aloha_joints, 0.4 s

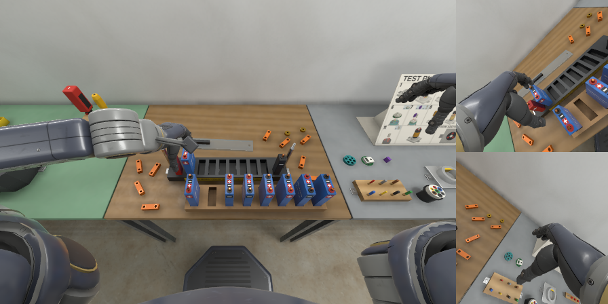R joints 90 92 -64 85 92 -79 -5, 450 -497 324, 0 -1 -100, 100 1 0, 96, tips 15 -12 123, 21 106 124, 4 106 125, -13 107 122, -28 104 102. L joints 56 99 -84 132 66 -74 71, 391 134 224, 0 0 -100, -98 19 0, 83, tips 15 2 125, 24 -95 126, 6 -96 126, -10 -41 65, -22 -39 59. Torso joints 580. Base. Head 0 54. Camera 105 -1 631, 58 0 -81, 0 -100 0
[0.977, 1.726, -1.472, 2.309, 1.143, -1.293, 1.247, 0.86, 0.015, 0.002, 0.125, 0.024, -0.095, 0.126, 0.006, -0.096, 0.126, -0.010, -0.041, 0.065, -0.022, -0.039, 0.059, 1.566, 1.603, -1.121, 1.486, 1.610, -1.374, -0.079, 1.00, 0.015, -0.012, 0.123, 0.021, 0.106, 0.124, 0.004, 0.106, 0.125, -0.013, 0.107, 0.122, -0.028, 0.104, 0.102, 0.580, 0.000, 0.000, 0.000, -0.001, 0.949]

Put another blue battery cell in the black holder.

[1.054, 1.713, -1.419, 2.460, 1.207, -1.239, 1.127, 0.86, 0.015, 0.002, 0.125, 0.024, -0.096, 0.125, 0.006, -0.096, 0.126, -0.010, -0.040, 0.066, -0.021, -0.039, 0.060, 1.565, 1.602, -1.123, 1.486, 1.608, -1.373, -0.078, 1.00, 0.015, -0.012, 0.123, 0.021, 0.106, 0.124, 0.004, 0.106, 0.125, -0.013, 0.107, 0.122, -0.028, 0.104, 0.102, 0.580, 0.000, 0.000, 0.000, -0.001, 0.949]
